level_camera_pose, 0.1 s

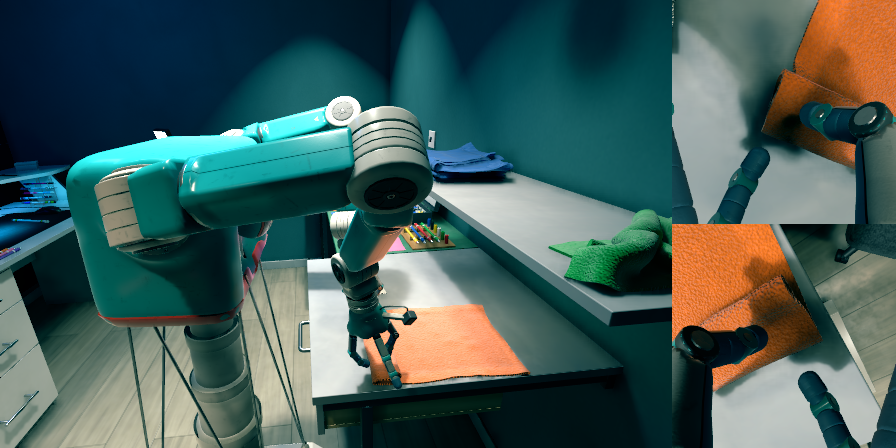R 66 497 587, 19 98 1, -93 19 -31, 33, tips 0 -23 123, 96 0 109, 0 23 123, -96 0 108. L 59 496 806, 18 98 1, 96 -18 -23, 32, tips 0 23 123, 95 0 110, 0 -23 123, -95 0 110. Base. Camera 1298, -1 33 94, 100 3 0
R516624397519598501407519469033t500500500i500500500m500500500r500500500 L515624452518598501596482477032t500500500i500500500m500500500r500500500 B500500500

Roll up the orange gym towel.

R515624397520598501407519469033t500499500i499500500 L514624451519598500596481477032t500500501i502500498r498500498
